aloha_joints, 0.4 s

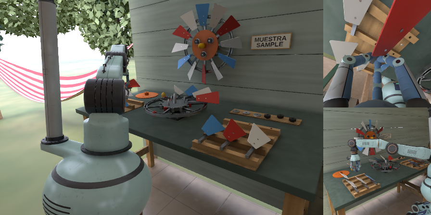R joints -37 63 16 -1 97 139, 514 417 121, -12 3 -99, -21 -98 0, 4, tips 0 -17 146, 5 5 144, -5 4 146. Torso joints 200. Base. Camera -488 -470 390, 82 48 -31, 49 -87 -6
[-0.642, 1.103, 0.284, -0.014, 1.689, 2.424, 0.03, 0.000, -0.017, 0.146, 0.005, 0.005, 0.144, -0.005, 0.004, 0.146, 0.200, 0.000, 0.000, 0.000]

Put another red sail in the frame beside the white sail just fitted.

[-0.643, 1.126, 0.223, -0.015, 1.731, 2.411, 0.24, 0.000, 0.012, 0.127, -0.026, -0.016, 0.113, 0.028, -0.016, 0.111, 0.200, 0.000, 0.000, 0.000]
